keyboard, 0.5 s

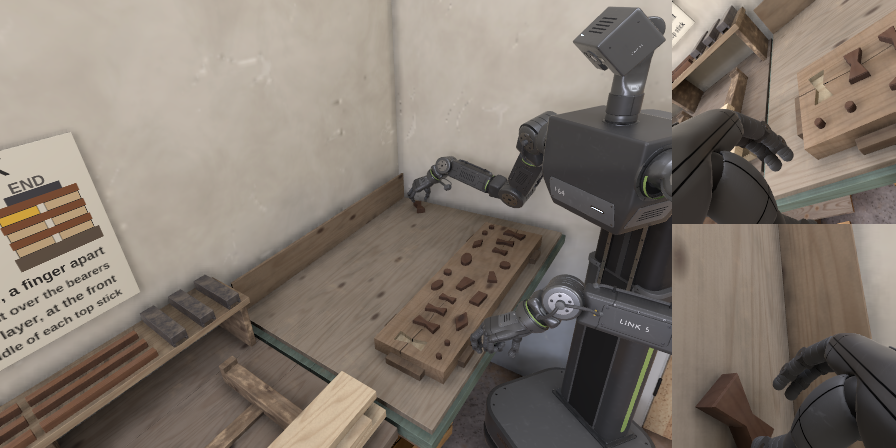R 271 762 1563, 0 90 43, -100 0 -1, 39, tips 13 13 105, 20 65 105, 5 65 105, -8 34 56, -18 33 50. L 265 682 629, -4 100 2, 94 5 -33, 50, tips 13 -8 104, 20 -70 105, 6 -71 106, -8 -34 55, -18 -33 50. Base. Camera 837, -5 47 88, 99 11 0

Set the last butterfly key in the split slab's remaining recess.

R> f6 w6 x2 thumb 0 -9 2 index 0 5 2 middle 0 3 2 ring 0 0 1 little 0 0 2
